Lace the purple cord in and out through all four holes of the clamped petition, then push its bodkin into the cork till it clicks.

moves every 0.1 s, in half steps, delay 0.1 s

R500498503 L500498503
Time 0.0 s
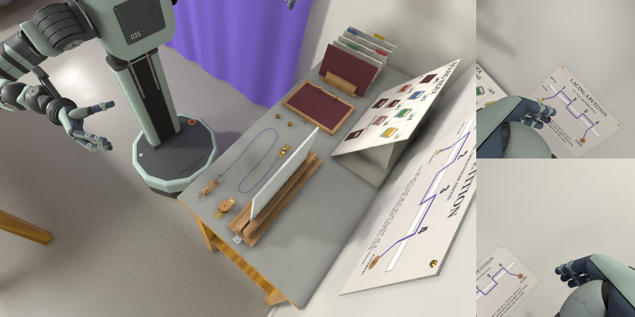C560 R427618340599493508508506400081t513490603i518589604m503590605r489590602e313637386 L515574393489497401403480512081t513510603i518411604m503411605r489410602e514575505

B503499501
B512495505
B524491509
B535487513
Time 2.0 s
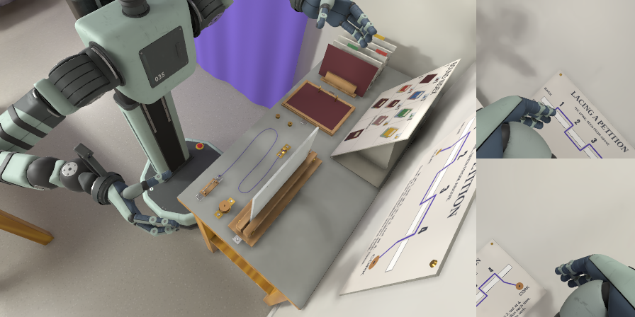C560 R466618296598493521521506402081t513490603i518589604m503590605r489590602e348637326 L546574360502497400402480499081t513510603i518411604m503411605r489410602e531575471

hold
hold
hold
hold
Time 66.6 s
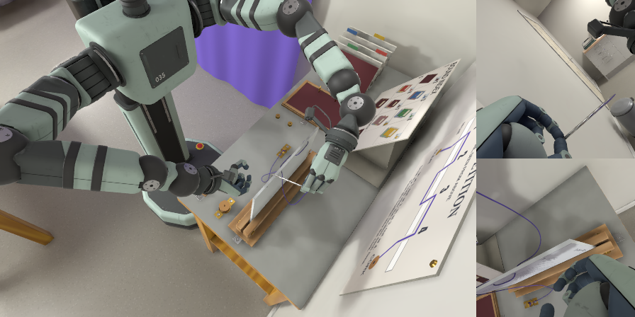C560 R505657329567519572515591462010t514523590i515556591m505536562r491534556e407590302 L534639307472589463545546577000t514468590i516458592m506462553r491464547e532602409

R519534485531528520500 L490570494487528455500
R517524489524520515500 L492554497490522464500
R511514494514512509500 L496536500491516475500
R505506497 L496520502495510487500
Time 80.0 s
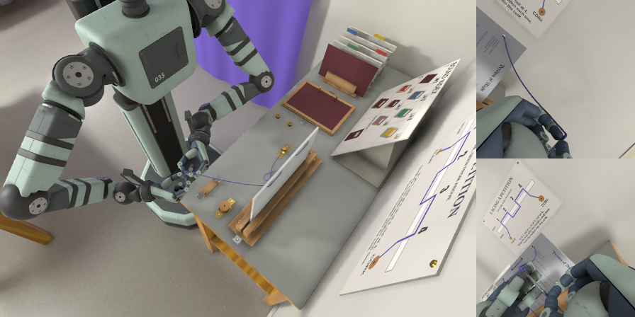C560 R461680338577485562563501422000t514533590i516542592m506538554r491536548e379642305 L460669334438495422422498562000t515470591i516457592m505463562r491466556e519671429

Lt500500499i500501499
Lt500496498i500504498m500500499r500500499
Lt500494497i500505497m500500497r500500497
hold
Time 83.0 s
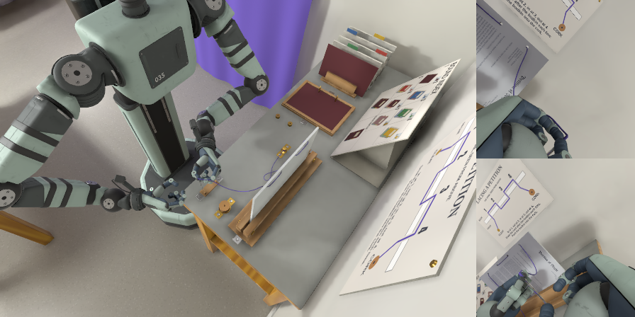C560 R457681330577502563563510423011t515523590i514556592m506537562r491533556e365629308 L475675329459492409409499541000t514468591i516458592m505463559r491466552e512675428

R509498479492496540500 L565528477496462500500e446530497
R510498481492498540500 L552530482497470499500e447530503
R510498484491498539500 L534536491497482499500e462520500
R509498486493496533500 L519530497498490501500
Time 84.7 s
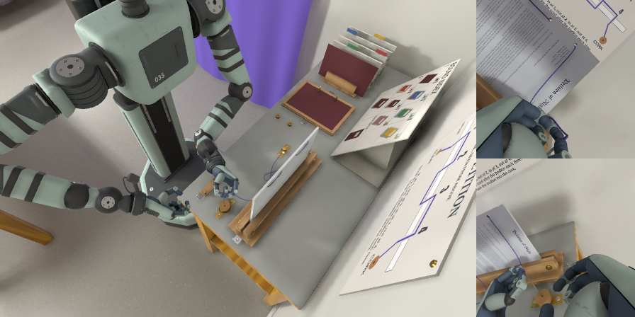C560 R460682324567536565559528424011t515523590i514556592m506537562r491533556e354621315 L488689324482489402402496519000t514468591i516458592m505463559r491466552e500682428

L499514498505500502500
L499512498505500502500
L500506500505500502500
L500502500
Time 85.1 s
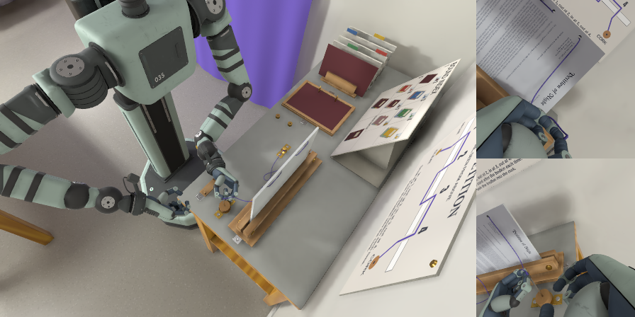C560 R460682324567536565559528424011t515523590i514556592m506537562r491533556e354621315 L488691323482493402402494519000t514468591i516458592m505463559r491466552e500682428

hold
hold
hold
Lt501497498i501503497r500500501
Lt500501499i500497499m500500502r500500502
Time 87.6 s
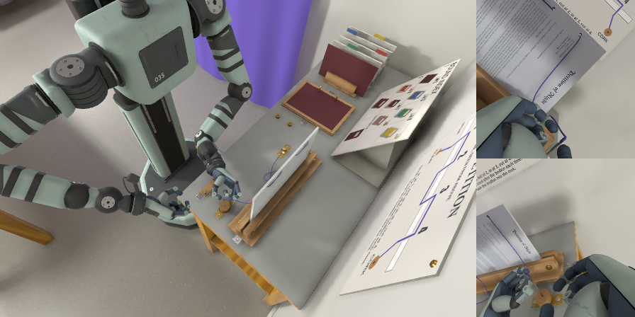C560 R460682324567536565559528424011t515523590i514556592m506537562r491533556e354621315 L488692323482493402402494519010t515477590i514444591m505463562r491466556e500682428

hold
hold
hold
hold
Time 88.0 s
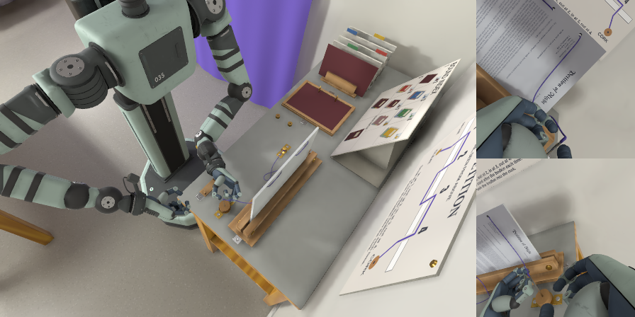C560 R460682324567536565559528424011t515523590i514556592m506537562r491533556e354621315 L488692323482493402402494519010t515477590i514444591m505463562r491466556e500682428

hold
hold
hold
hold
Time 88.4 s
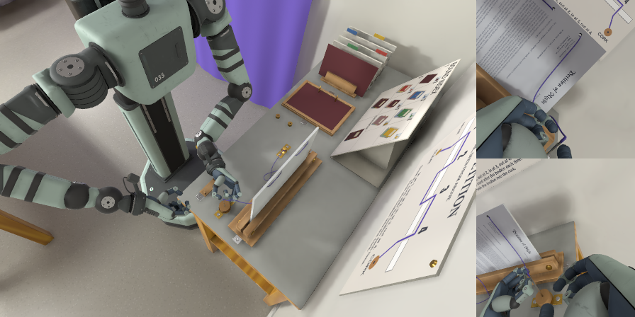C560 R460682324567536565559528424011t515523590i514556592m506537562r491533556e354621315 L488692323482493402402494519010t515477590i514444591m505463562r491466556e500682428

hold
hold
hold
L499500503504500495500t500498500i500502500
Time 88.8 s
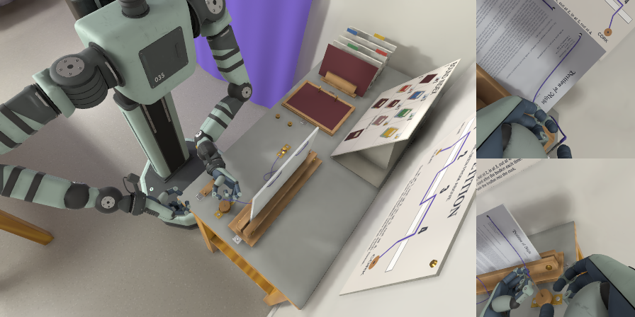C560 R460682324567536565559528424011t515523590i514556592m506537562r491533556e354621315 L488692323482493402402494519010t515477590i514444591m505463562r491466556e500682428

L496502502510500493500t500495500i501505500
L498502501508500494500
L499500503i501505500
Li500505500
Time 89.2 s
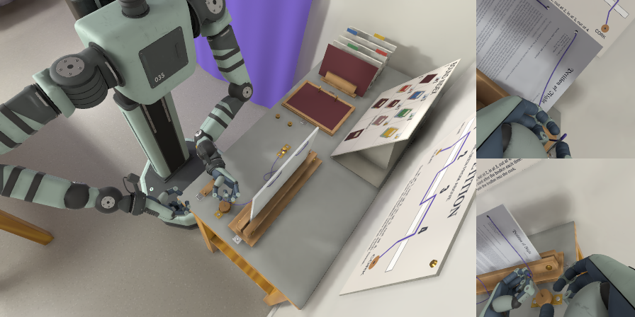C560 R460682324567536565559528424011t515523590i514556592m506537562r491533556e354621315 L488692323482499402402497518003t515472591i515449592m505463562r491466556e500682428

Lt500499500i500505500
Lt500499500i500505500
Lt500497500i501505500
Lt500496500i501505500
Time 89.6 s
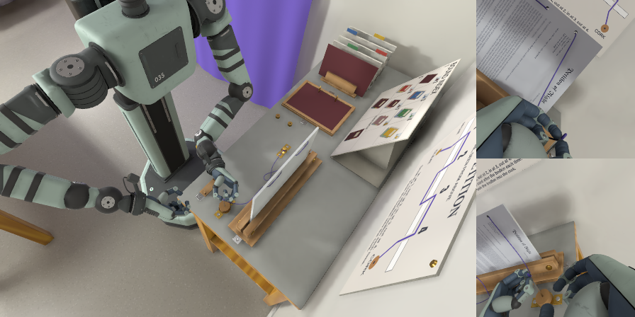C560 R460682324567536565559528424011t515523590i514556592m506537562r491533556e354621315 L488692323482499402402497518000t515470591i516455592m505463562r491466556e500682428

Lt500496500i501505499
Lt500498500i500502499
Lt500497498i500503497r500500499
Lt501495497i501506496m500500498r500500497
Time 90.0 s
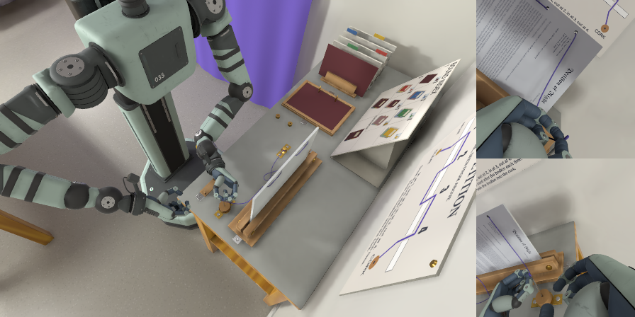C560 R460682324567536565559528424011t515523590i514556592m506537562r491533556e354621315 L488692323482499402402497518000t514468591i516457592m506463562r491466555e500682428

Lm500500497
Lr500500498
Lt501494497m500500497r500500498
Lr500500498
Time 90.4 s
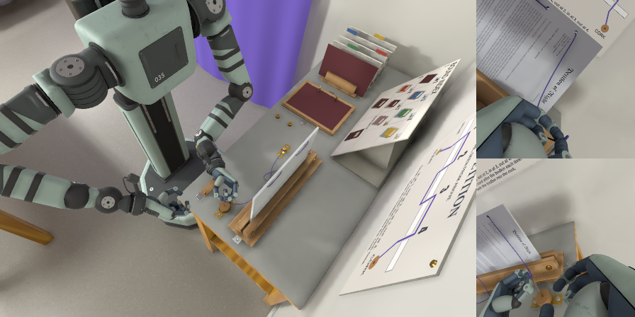C560 R460682324567536565559528424011t515523590i514556592m506537562r491533556e354621315 L488692323482499402402497518000t515469591i516458592m506463559r491466552e500682428

hold
Lm500500497r500500498
hold
hold
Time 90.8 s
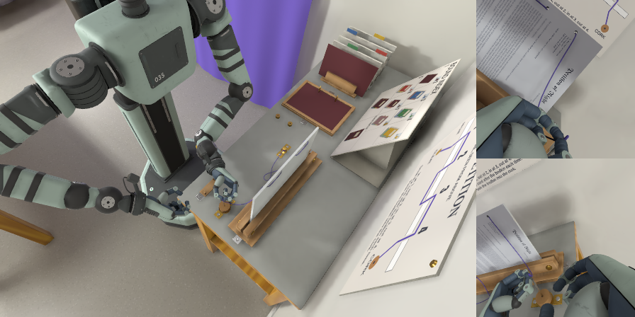C560 R460682324567536565559528424011t515523590i514556592m506537562r491533556e354621315 L488692323482499402402497518000t515469591i516458592m506463556r491466550e500682428

Lm500500498r500499498
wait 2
Lt501493496i502507495m500499499r500499499
Lt501489494i502510493m500499500
Lt502486492i503512491
Li503513491
Lm500500499
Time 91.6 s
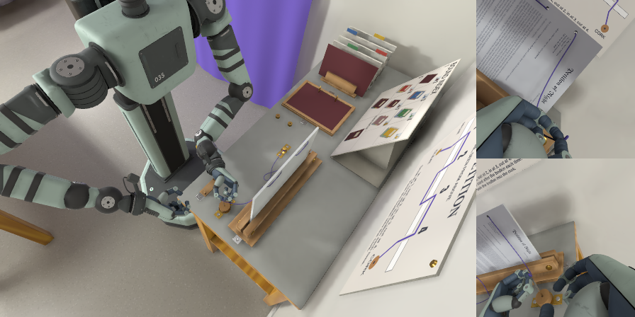C560 R460682324567536565559528424011t515523590i514556592m506537562r491533556e354621315 L488692323482499402402497518000t514469591i516458592m506462554r491464547e500682428

Li503513490
hold
hold
Lt501493496i501507495
Lt499500500i500501500
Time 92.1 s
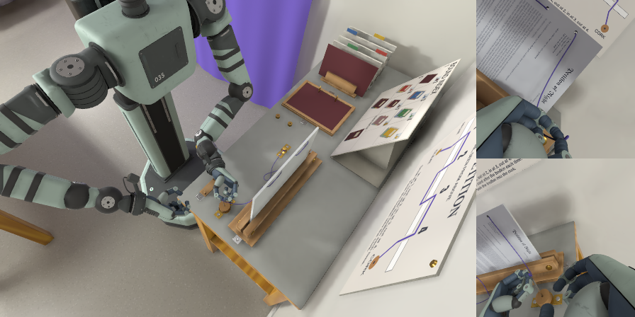C560 R460682324567536565559528424011t515523590i514556592m506537562r491533556e354621315 L488692323482499402402497518000t515468591i516458592m506462553r491464547e500682428

Lt499501500i499499500
Lt499501500
Lt500502500i499498500
hold
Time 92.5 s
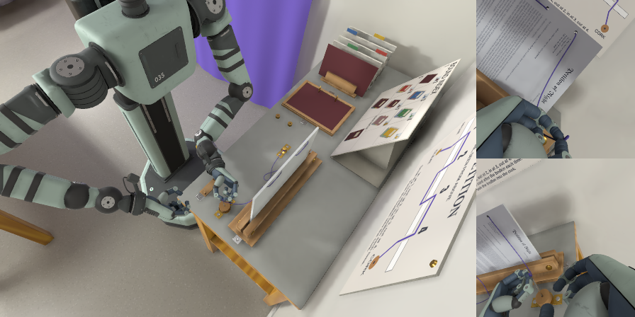C560 R460682324567536565559528424011t515523590i514556592m506537562r491533556e354621315 L488692323482499402402497518000t514469591i516457592m506462553r491464547e500682428

Lt500505500i499494500m500500502r500501502
Lt500507500i499490500m500501504r500501504
Lt500508500i499489500m500500505r500501504
Lt500505499m500500505r500501505
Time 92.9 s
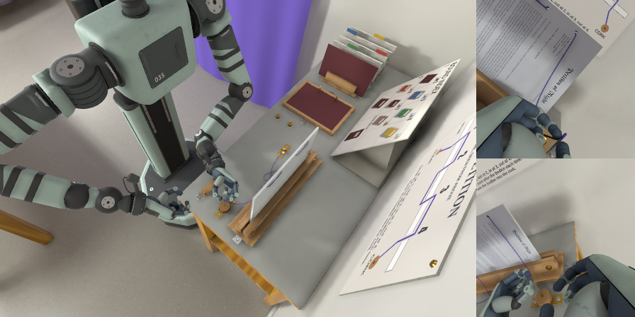C560 R460682324567536565559528424011t515523590i514556592m506537562r491533556e354621315 L488692323482499402402497518007t514475591i515449592m506463555r491465550e500682428

Lt500501499i500497499m500500505r500501504
Lt500499500m500501504
hold
Lr500500501
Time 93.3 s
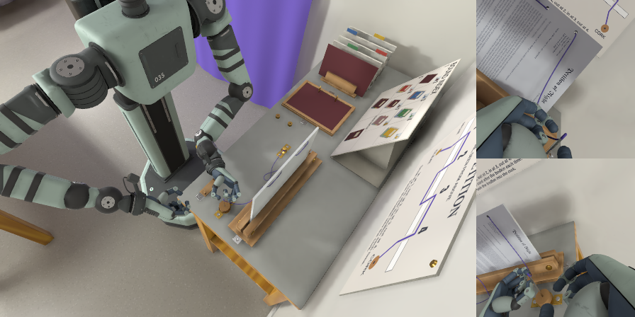C560 R460682324567536565559528424011t515523590i514556592m506537562r491533556e354621315 L488692323482499402402497518011t514478590i515444591m506464561r492466555e500682428

L501498506
L501498511
L503498514
L504500516
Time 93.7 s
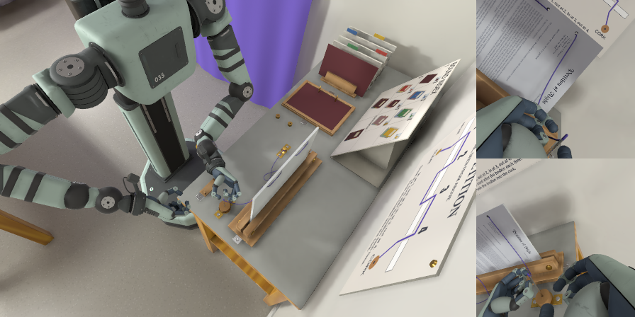C560 R460682324567536565559528424011t515523590i514556592m506537562r491533556e354621315 L488692324482499402402497518011t514477591i515444591m506464562r491466555e501682429

L503500514
hold
hold
hold
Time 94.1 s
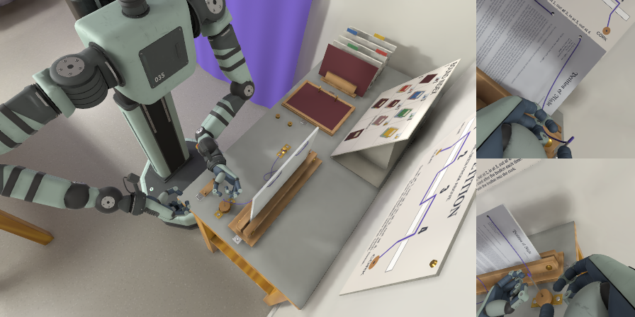C560 R460682324567536565559528424011t515523590i514556592m506537562r491533556e354621315 L489692326482499402402497518011t514477591i515444591m506464562r491466555e502682430

L497498495
L496498488
L497498486
L497498486
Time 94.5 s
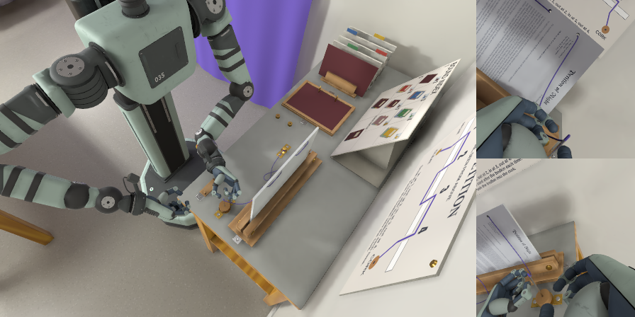C560 R460682324567536565559528424011t515523590i514556592m506537562r491533556e354621315 L488692323482499402402497518011t514477591i515444591m506464562r491466555e501682428

hold
hold
hold
L501500502t500497500i500503501
L501500502502502499500t500495500i500505501
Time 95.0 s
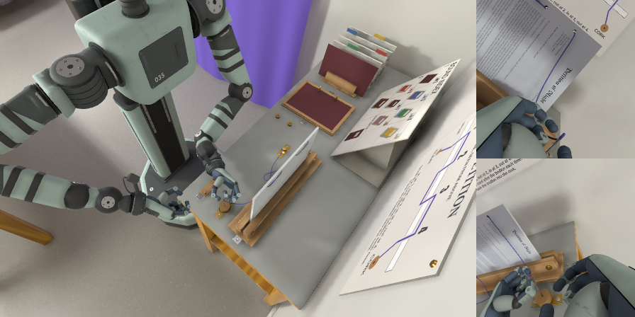C560 R460682324567536565559528424011t515523590i514556592m506537562r491533556e354621315 L488692322482499402402497518010t514477591i515445592m506464562r491466555e500681427

Li500505500
L501498502500500500500i501506500
Li501506500
Lt500498500i500505500
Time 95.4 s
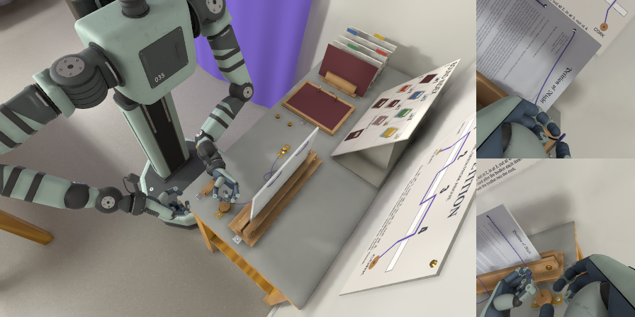C560 R460682324567536565559528424011t515523590i514556592m506537562r491533556e354621315 L488692322481499402402497519002t514472591i516452592m506464562r491466555e501681427

Li500506499
Lt500496499
Lt500496499m499500501
Lt500500499i500501500
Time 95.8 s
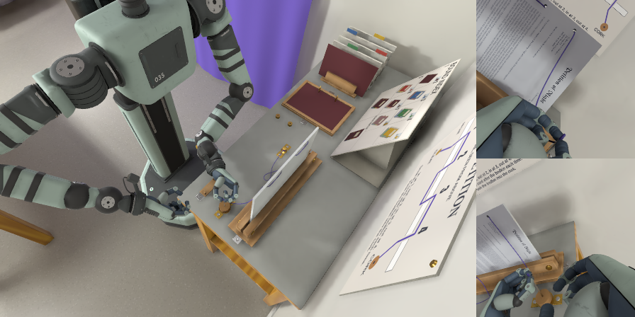C560 R460682324567536565559528424011t515523590i514556592m506537562r491533556e354621315 L488692322481499402402497519000t514470591i516457592m506464562r491466555e501681427

Lt501498498i501503498m500499500r500500499
Lt501495498i501506497m500500497r500500497
hold
Lm500500497r500500498
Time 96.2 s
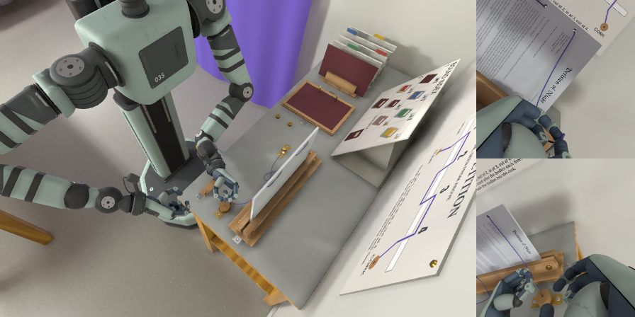C560 R460682324567536565559528424011t515523590i514556592m506537562r491533556e354621315 L488692322481499402402497519000t515469590i516458591m505464560r492466553e501681427

Li501505497m500500497r500500498
Lt500495498r500500498
Lm500500497r500500498
hold
Lt501494498m500500497r500499498
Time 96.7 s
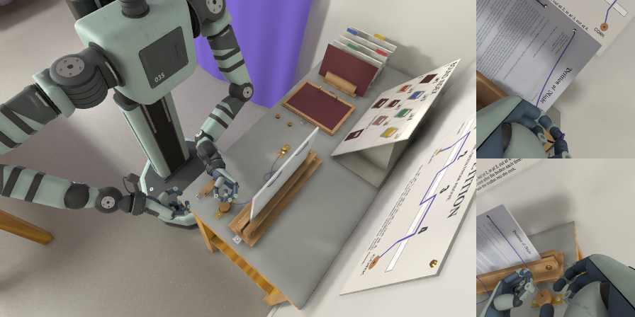C560 R460682324567536565559528424011t515523590i514556592m506537562r491533556e354621315 L488692322481499402402497519000t514469590i516458592m505463556r492466550e501681427

Lt501490495i502509494m500499498
Lt502487493i503512491r500499498
Lt502487493m500499499
Lr500499499
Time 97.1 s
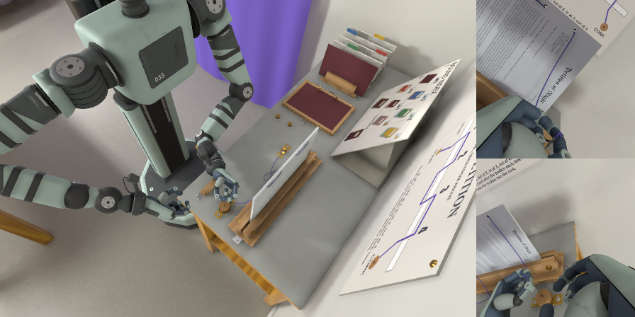C560 R460682324567536565559528424011t515523590i514556592m506537562r491533556e354621315 L488692322481499402402497519000t515467590i517460590m505463554r491465548e501681427

L500500504t502488493r500499499
Lm500500499
hold
hold
Lt501489494i502510493
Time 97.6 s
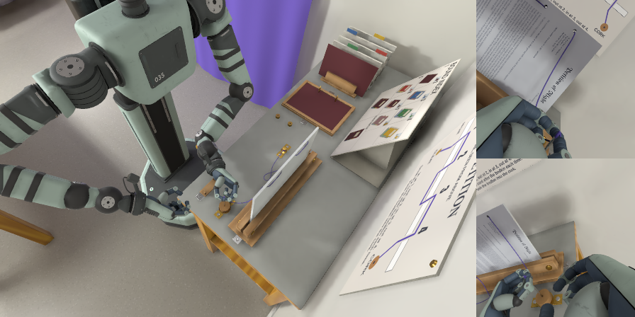C560 R460682324567536565559528424011t515523590i514556592m506537562r491533556e354621315 L488692322481499402402497519000t515467590i517460590m505462552r491464547e501681427

Lt501495497i501503497m500501502r500501502
Lt500504500i499491500m500501506r500502505
Lt500510502i498485501m500502507r500501506
Lt500512503i497485502m500501506r500501505
Lt500507501m500499505r500501504
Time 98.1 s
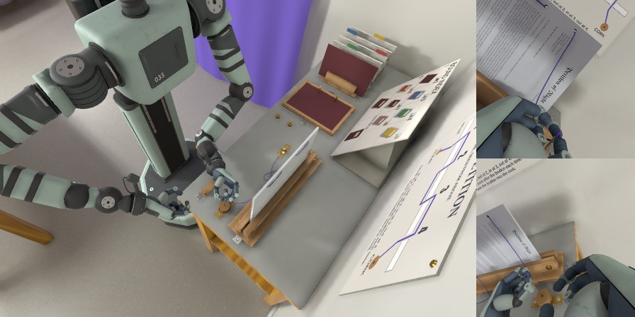C560 R460682324567536565559528424011t515523590i514556592m506537562r491533556e354621315 L488692322481500402402497519004t515473591i516449591m505464559r492466552e501681427

Li499497500m500499503
Lr500500501
Li500501500
hold
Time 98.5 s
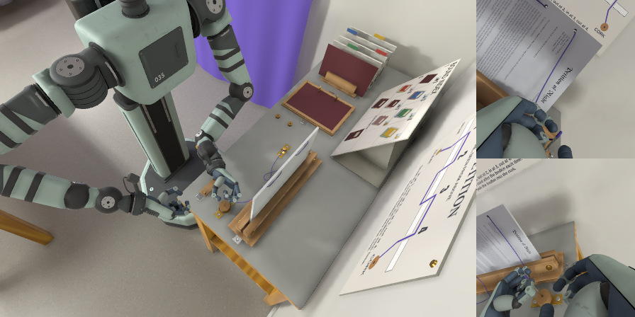C560 R460682324567536565559528424011t515523590i514556592m506537562r491533556e354621315 L488692322481499402402497519011t515477591i514444591m505464562r492466555e501681427

hold
L500498509
L501498515
L502498517
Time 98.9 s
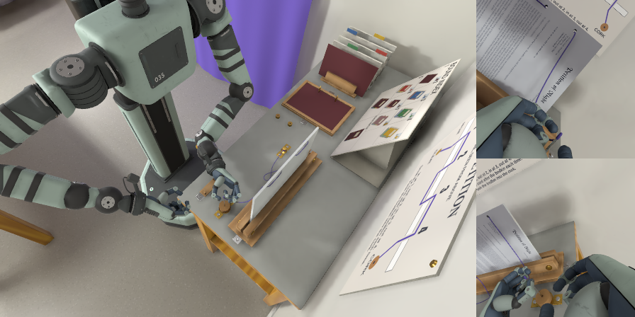C560 R460682324567536565559528424011t515523590i514556592m506537562r491533556e354621315 L488692323481499402402497519011t515478591i514444592m505464562r492466555e501681428

L503498514e500504513
hold
L500498504
hold
